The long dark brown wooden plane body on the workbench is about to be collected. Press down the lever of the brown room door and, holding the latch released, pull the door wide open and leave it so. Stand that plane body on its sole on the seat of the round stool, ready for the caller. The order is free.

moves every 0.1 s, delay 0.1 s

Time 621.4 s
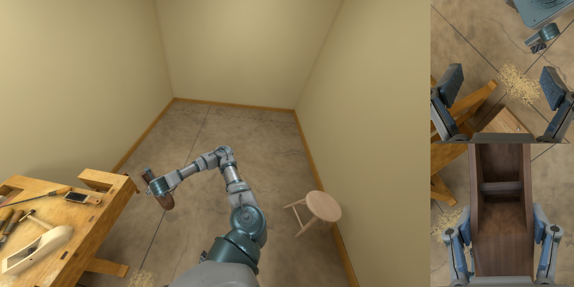C545 R421680347457580542571500571066e509638363 L444745197510582557534551421094e517680154 E445545

B507452419
B507451417
B507450416
B507450416
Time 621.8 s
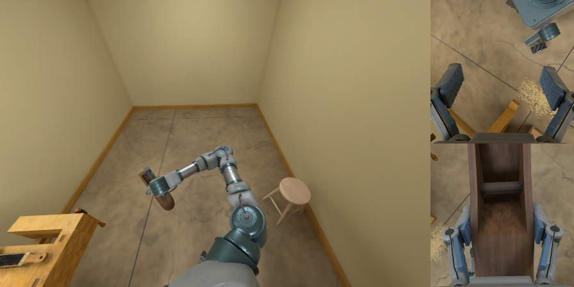C545 R421680347457580542571500571066e508638363 L444745197510582557534551421094e517680153 E445545

B507450415
B508450414
B508450415
B507450416
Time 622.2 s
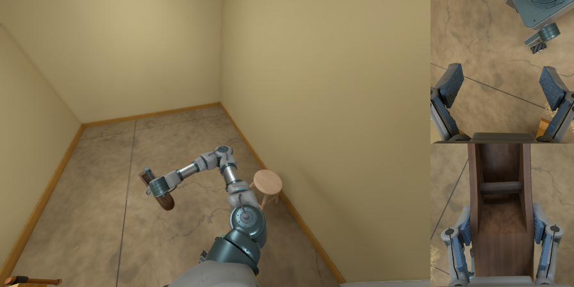C545 R420680347457580542571500571066e507638362 L443745197510582557534551421094e517680153 E445545

B507451418
B507452419
B507453421
B507454423
